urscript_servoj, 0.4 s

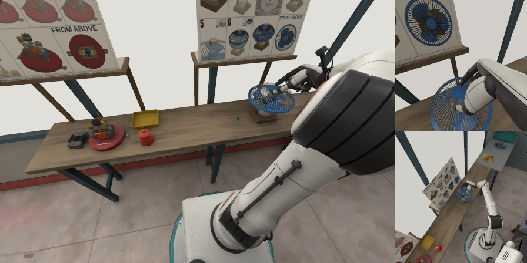R joints 56 6 101 38 64 -47, 546 -338 976, 40 50 -77, 78 -62 0, 31, tips 22 30 176, 22 101 178, 9 64 89, -14 60 80, -31 59 72. Torso joints 307. Base. Camera 16 143 1369, 62 -10 -77, -16 -99 0
servoj([0.9752, 0.0998, 1.7664, 0.6621, 1.1136, -0.8203])
rq_move(197)
set_thumb([0.022, 0.030, 0.176])
set_index([0.022, 0.101, 0.178])
set_middle([0.009, 0.064, 0.089])
set_ring([-0.014, 0.060, 0.080])
set_little([-0.031, 0.059, 0.072])
set_torso([0.307])
set_base([0.000, 0.000, 0.0000])

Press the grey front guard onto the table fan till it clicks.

servoj([0.9757, 0.0980, 1.7588, 0.6515, 1.1208, -0.8102])
rq_move(232)
set_thumb([0.022, 0.043, 0.174])
set_index([0.023, 0.089, 0.176])
set_middle([0.009, 0.064, 0.088])
set_ring([-0.014, 0.060, 0.079])
set_base([0.000, 0.000, -0.0001])
